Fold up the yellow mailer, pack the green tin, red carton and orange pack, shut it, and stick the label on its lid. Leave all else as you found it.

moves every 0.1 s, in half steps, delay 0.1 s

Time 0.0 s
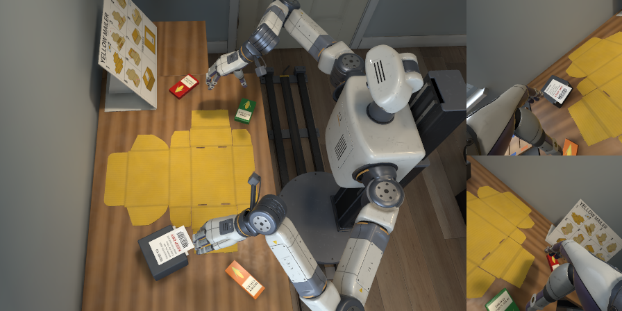C561 R509769462500600500400500492096t515488623i521606624m504606625r487607622l472604602e558753537 L505761329500600500600500508096t515512623i521394624m504394625r487393622l472396602e578757280

hold
R500498500 L500498500
R500490500e500490500 L500490500e500490500
R500480500e500480500 L500480500e500480500
R500470500e500468500 L500470500e500468500
R500462500e500462500 L500462500e500462500
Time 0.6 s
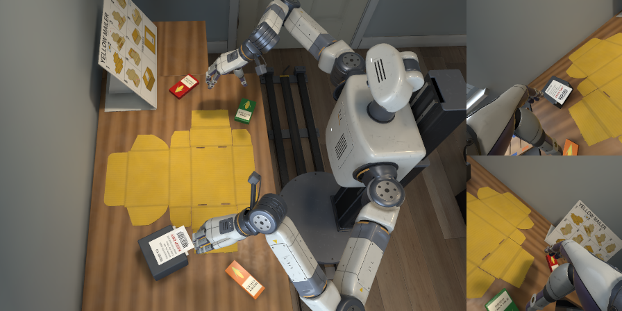C561 R509767462500600500400500492096t515488623i521606624m504606625r487607622l472604602e558751537 L505759329500600500600500508096t515512623i521394624m504394625r487393622l472396602e578755280

R500452500e498456499 L500454500e497456501
R500450500e496458498 L500452500e497458501
R500450500e498456499 L500448500e497456501
R500456500e500454500 L500452500e500454500
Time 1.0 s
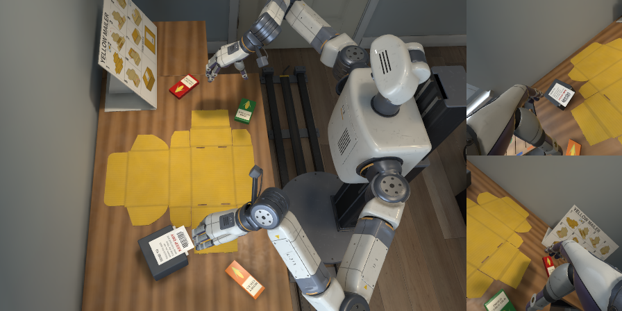C561 R509757462500600500400500492096t515488623i521606624m504606625r487607622l472604602e558742537 L505750329500600500600500508096t515512623i521394624m504394625r487393622l472396602e577746280

R500454500e502452501 L500452500e500452500
R500458500e500458500 L500458500e500458500
R500462500e500464500 L500464500e502464501
R500462500e500462500 L500464500e503462499
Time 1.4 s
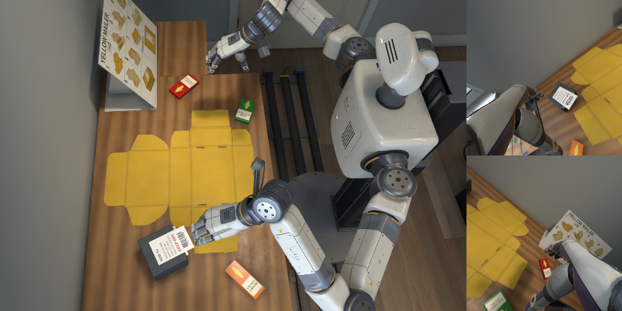C561 R509748462500600500400500492096t515488623i521606624m504606625r487607622l472604602e558733537 L505740329500600500600500508096t515512623i521394624m504394625r487393622l472396602e577737280

R500454500e500454500 L500454500e500454500
R500450500e500450500 L500450500e500452500
R500452500e500452500 L500452500e500452500
R500454500e500454500 L500454500e500454500
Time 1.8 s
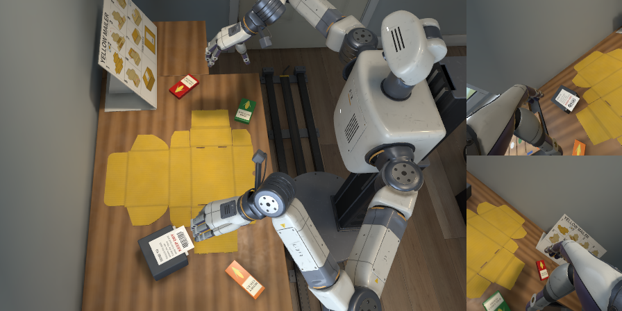C561 R509738462500600500400500492096t515488623i521606624m504606625r487607622l472604602e558724537 L505731329500600500600500508096t515512623i521394624m504394625r487393622l472396602e577728280

R500456500e500454500 L500454500e500454500
R500456500e500454500 L500456500e500454500
R500456500e500456500 L500456500e500456500
R500458500e500458500 L500458500e500458500
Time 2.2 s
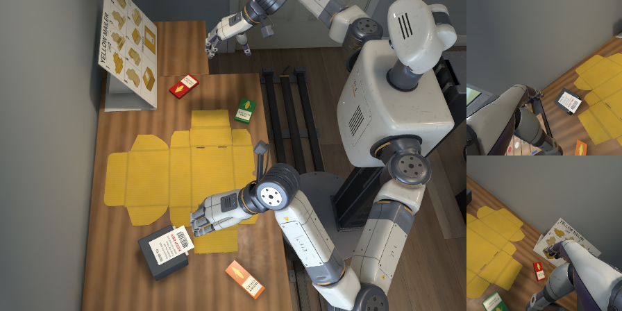C561 R509729462500600500400500492096t515488623i521606624m504606625r487607622l472604602e558714537 L505721329500600500600500508096t515512623i521394624m504394625r487393622l472396602e577718280

R500458500e500458500 L500458500e500458500
R500458500e500458500 L500458500e500458500
R500458500e500458500 L500458500e500458500
R500460500e500458500 L500458500e500458500
